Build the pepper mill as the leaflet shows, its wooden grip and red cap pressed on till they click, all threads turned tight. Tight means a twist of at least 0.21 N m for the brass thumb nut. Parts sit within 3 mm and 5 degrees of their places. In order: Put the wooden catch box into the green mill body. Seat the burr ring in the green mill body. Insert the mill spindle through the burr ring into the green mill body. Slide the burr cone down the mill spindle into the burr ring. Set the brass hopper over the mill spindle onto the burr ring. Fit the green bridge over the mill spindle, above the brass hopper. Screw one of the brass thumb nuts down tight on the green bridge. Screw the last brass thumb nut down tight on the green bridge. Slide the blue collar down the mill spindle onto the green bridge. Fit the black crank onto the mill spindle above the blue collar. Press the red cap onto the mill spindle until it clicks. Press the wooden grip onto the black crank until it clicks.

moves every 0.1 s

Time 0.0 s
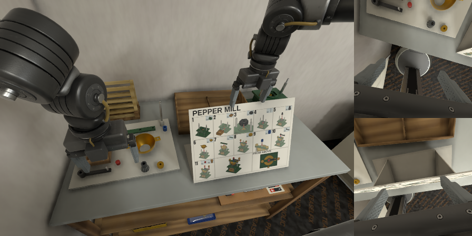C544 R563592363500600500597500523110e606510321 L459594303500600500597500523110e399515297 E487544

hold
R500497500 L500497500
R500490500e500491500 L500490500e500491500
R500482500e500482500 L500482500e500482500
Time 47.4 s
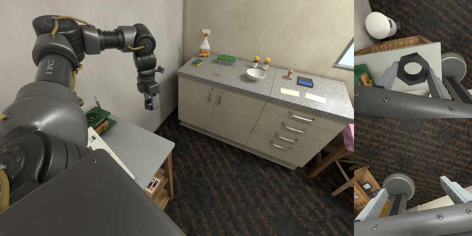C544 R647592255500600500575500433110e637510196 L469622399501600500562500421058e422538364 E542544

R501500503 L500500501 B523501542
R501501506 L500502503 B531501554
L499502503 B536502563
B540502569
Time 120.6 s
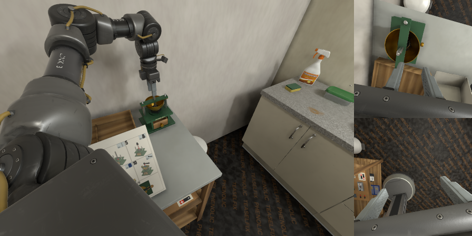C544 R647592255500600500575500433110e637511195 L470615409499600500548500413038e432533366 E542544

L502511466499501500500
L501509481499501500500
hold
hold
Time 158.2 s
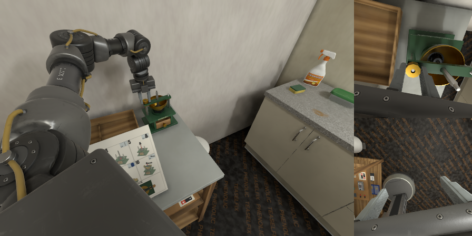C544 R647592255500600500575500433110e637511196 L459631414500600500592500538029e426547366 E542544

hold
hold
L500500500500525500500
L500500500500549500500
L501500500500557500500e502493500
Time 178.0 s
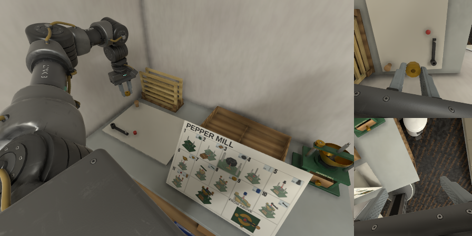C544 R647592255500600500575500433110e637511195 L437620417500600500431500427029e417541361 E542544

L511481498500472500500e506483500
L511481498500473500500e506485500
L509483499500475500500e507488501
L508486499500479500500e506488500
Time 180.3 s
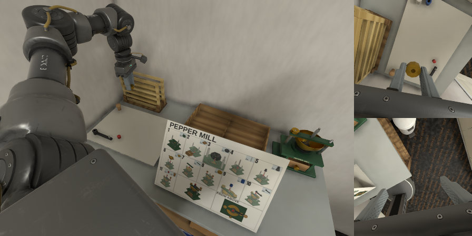C544 R647592255500600500575500433110e637511195 L443610417500600500477500403029e420533361 E542544

R500500499 L501499499 B500500442
B500500437
L501499500 B500500432
R501500499 B500500428
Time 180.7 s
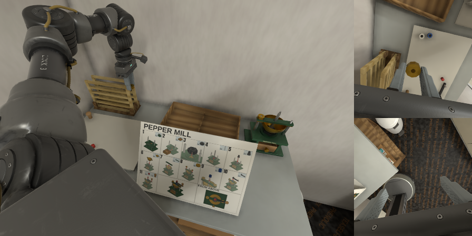C544 R647592255500600500575500433110e637511195 L444610417500600500477500403029e421533361 E542544

B500500423
R500500498 L501499499 B500500421
B500500420
B500500418
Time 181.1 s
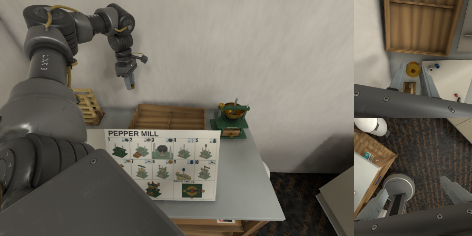C544 R647592254500600500575500433110e637511195 L444610417500600500477500403029e421533361 E542544

B500500417
B500500417
B500500419
B500500420
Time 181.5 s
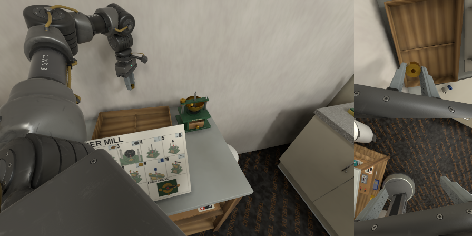C544 R647592254500600500575500433110e637511195 L444610417500600500477500403029e421533361 E542544

B500500423
B500500428
B500500431
B500500437
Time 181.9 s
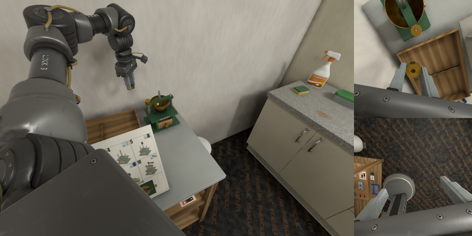C544 R647592254500600500575500433110e637511195 L444610417500600500477500403029e421533362 E542544

B500500441
R500500501 L499499499 B500500448
B500500453
L498500500 B500500461
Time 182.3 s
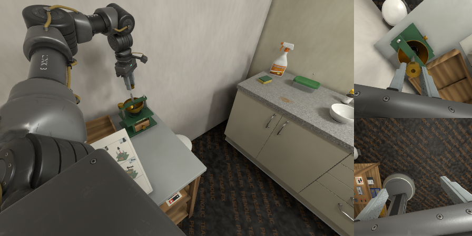C544 R647592255500600500575500433110e637511195 L444610417500600500477500403029e420533361 E542544

B500500468
B500500477
R499499501 L499500500 B500500484
R499499502 L498500499 B500500492
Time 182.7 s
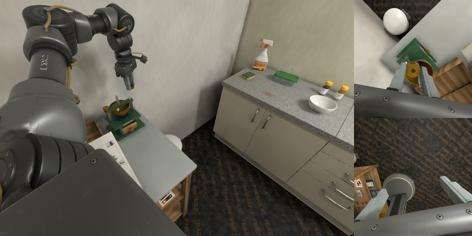C544 R647592255500600500575500433110e637511195 L443610417500600500477500403029e420533362 E542544

hold
R499500500
hold
L500499500
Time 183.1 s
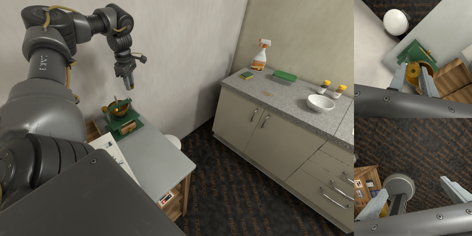C544 R647592255500600500575500433110e637511195 L443610416500600500477500403029e420533361 E542544

hold
hold
hold
L497504502500488500500
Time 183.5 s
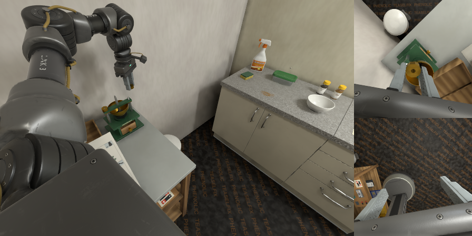C544 R647592255500600500575500433110e637511195 L443610416500600500477500403029e420533361 E542544

L494508503500476500500
L493509504500472500500
L493509504500472500500
L493509504500472500500
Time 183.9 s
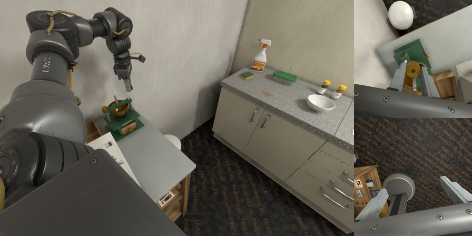C544 R647592255500600500575500433110e637511195 L440614418500600500516500401029e420536362 E542544

L493508504500472500500
L493509504500472500500
L493509504501472500500
L493509504501472500500
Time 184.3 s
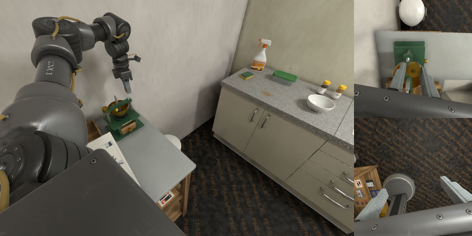C544 R647592255500600500575500433110e637511195 L437618420500600500555500417029e421540363 E542544

L493511504500473500500
L494515504500476500500
L496518503500481500500
L498513501500490499500
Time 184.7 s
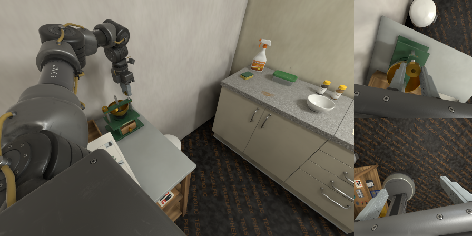C544 R647592255500600500575500433110e637511195 L435625422500600500581500441029e422544364 E542544

hold
hold
hold
hold
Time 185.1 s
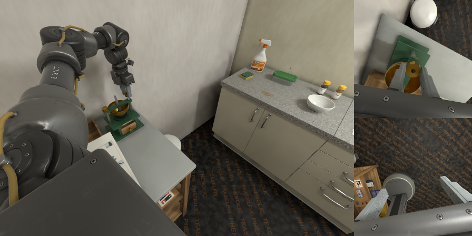C544 R647592255500600500575500433110e637511195 L435626422501600500582500443029e421545364 E542544

hold
L501499500
L501499500e501497500
Le501497500
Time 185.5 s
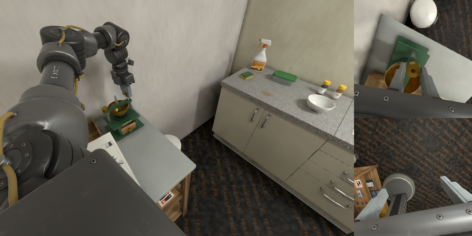C544 R647592255500600500575500433110e637511195 L435626422501600500582499443029e421544364 E542544

hold
hold
L499502500500499501500
L499504500
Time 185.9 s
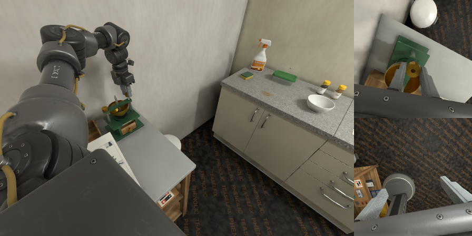C544 R647592255500600500575500433110e637511195 L435626422500600500583500444029e422544364 E542544

L500504500
L500504499
L500505499
L500505500
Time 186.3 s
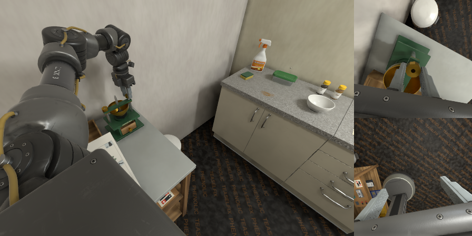C544 R647592255500600500575500433110e637511195 L435628422500600500583500444029e422545364 E542544

L500503500
hold
hold
hold
L500502500
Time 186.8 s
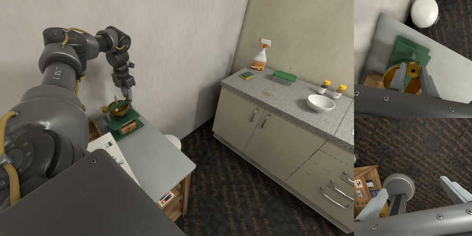C544 R647592255500600500575500433110e637511195 L435629422500600500583500444029e422546364 E542544

L500504500500504500500
L500502500500524500500
L499500500500546500500
L499500500500556500500e500492499
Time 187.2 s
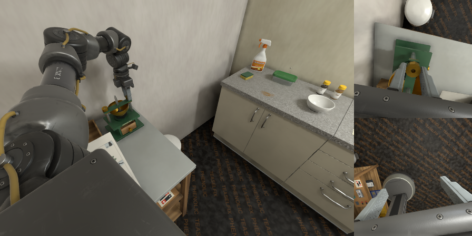C544 R647592255500600500575500433110e637511195 L435630422500600500558500418029e422545364 E542544

L499500500500558500500
L500500500500558501500
L500500500500558501500e502502501
L500500500499558500500
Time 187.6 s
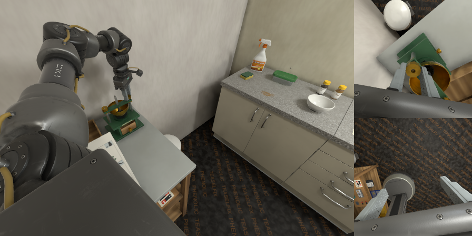C544 R647592255500600500575500433110e637511195 L435630422499600501475500403029e422543364 E542544

L500500500499558500500
L500500500500558500500e502501501
L500500500500559501500
L500500500499559501500e502502501
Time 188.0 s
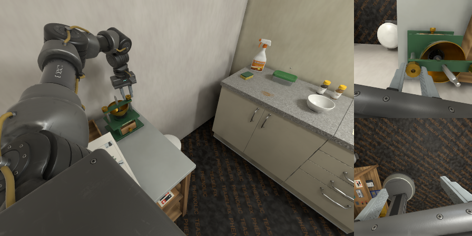C544 R647592255500600500575500433110e637511195 L435630422500600501410500457029e422543364 E542544

L500500499499559500500
L500500499499558500500e500500500
L500500499500558501500e502502501
L500500499500558501500
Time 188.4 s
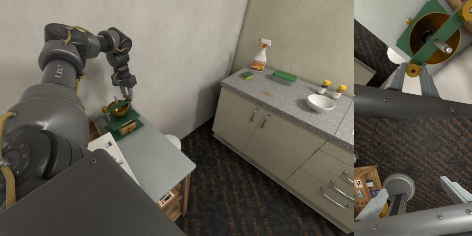C544 R647592255500600500575500433110e637511195 L435630422500600500409500542029e423544364 E542544

L500500499500558500500e500500500
L500500499499558501500
L500500499499558501500e500500500
L500500499500559500500
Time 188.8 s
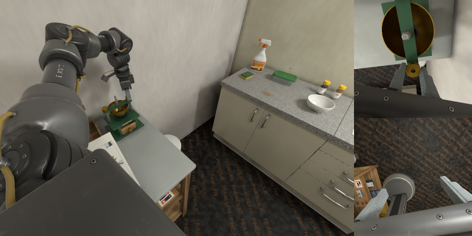C544 R647592255500600500575500433110e637511195 L435630422499600500473500596029e423543364 E542544

L499500499500555500510
L499500499499534500509
hold
hold
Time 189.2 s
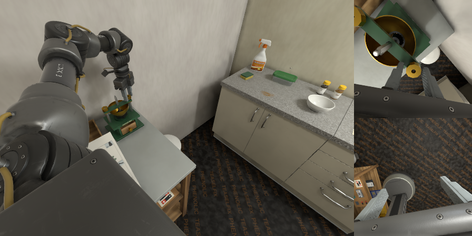C544 R647592255500600500575500433110e637511195 L435630422500600500526500597038e423542364 E542544

hold
hold
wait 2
L499500500501476500500
L499500500501452500500
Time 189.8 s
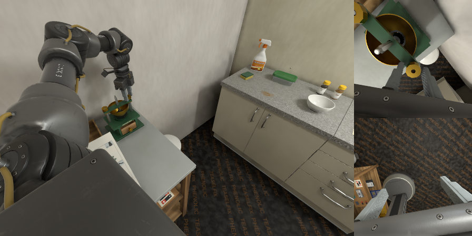C544 R647592255500600500575500433110e637511195 L435630422499600500511500599038e423543364 E542544

L499499500501443500500
L499499500500442500500
L500500500500442500500
L501500500500442500500
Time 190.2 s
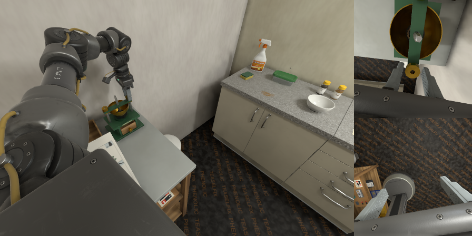C544 R647592255500600500575500433110e637511195 L435630422499600500432500573038e422546364 E542544

L500500499501442500500
L499500499501442500500
L499500500500442500500e501501501
L500500500500442500500
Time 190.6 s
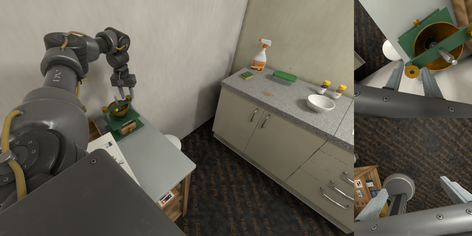C544 R647592255500600500575500433110e637511195 L435630422499600500400499506038e422548364 E542544

L501500500501443500500e500498499
L500500500500443500500
L500499500500443500500e500497500
L500500500501442500500
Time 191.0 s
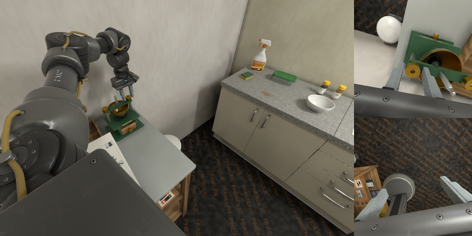C544 R647592255500600500575500433110e637511195 L435630422499600500439500421038e422548364 E542544

L500499500501442500500
L500500499500442500500e500499500
L500500499500442500500
L501499500500443500500e501500501
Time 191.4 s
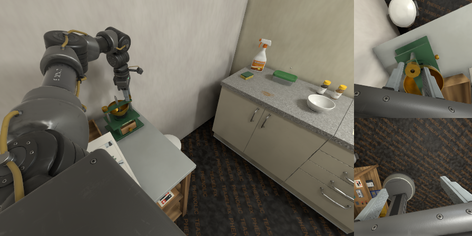C544 R647591255500600500575500433110e637511195 L435630422499600500521500402038e422548364 E542544

L500500500500442500500
L500500500501443500500e499499499
L499500500501442500500
L500499499500442499500e498498499
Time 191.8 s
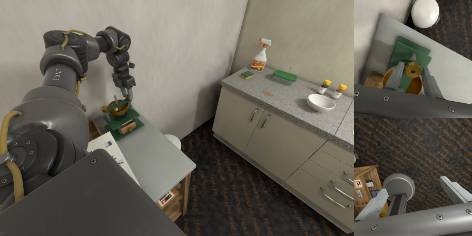C544 R647591255500600500575500433110e637511195 L435629422499600500588501453038e422547364 E542544

L500500499500442499500
L500500500500442500500e500500501
L500500500500442500500
L501500500501447500483
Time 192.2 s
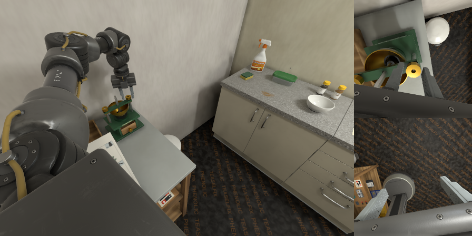C544 R647592255500600500575500433110e637511195 L435631422500600500593500537038e422549364 E542544

L499501500500466500500
L500499500500488500500
hold
L499500500500500500500
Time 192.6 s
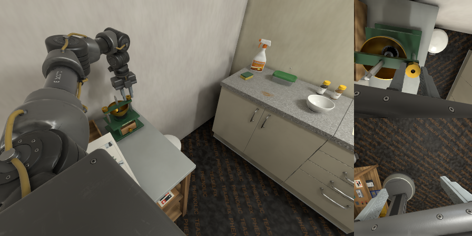C544 R647592255500600500575500433110e637511195 L435631422499600500577500563029e422550364 E542544

hold
hold
L499500500500525500500e498494499
L499500500500549500500
